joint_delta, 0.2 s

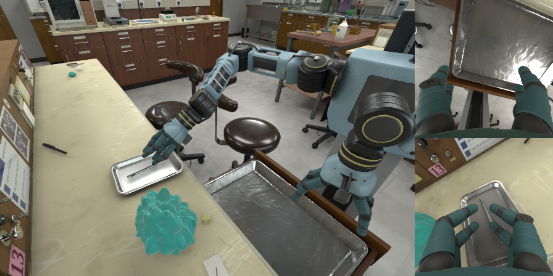R joints 64 96 -76 113 -141 43 -1, 529 -519 856, 75 -30 -59, -56 -76 -32, 19, tips 19 -17 131, 19 17 131, -19 17 131, -19 -17 131. L joints 93 6 -83 90 -87 97 -6, 407 -61 883, 0 0 -100, 0 -100 0, 112, tips 19 66 131, 19 -66 131, -19 -66 131, -19 66 131. Torso joints 558. Camera 781 -101 1263, -63 -50 -60, -63 78 1

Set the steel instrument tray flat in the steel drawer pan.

R515508516525578578601501t500499500i500500500m500500500r500500500
